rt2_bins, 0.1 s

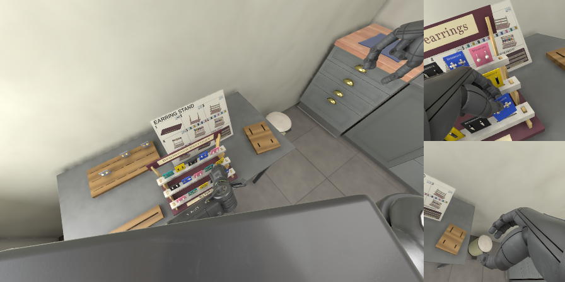R 359 -401 1370, 0 0 -100, 100 0 0, 36, tips 13 15 104, 20 63 105, 5 63 105, -9 34 56, -18 32 50. L 348 -102 900, 25 -36 -90, -91 -41 -9, 0, tips 12 -34 105, 20 -45 105, 6 -43 106, -9 -36 48, -18 -34 44. Base. Camera 118 -12 1575, 51 -7 -86, -14 -99 0

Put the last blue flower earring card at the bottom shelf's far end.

0 128 128 128 128 128 128 141 128 128 128 128 128 128 128 128 128 128 128 128 128 128 128 128 128 126 131 122 121 255 128 128 128 128 128 128 128 128 128 128 128 128 128 128 128 128 128 128
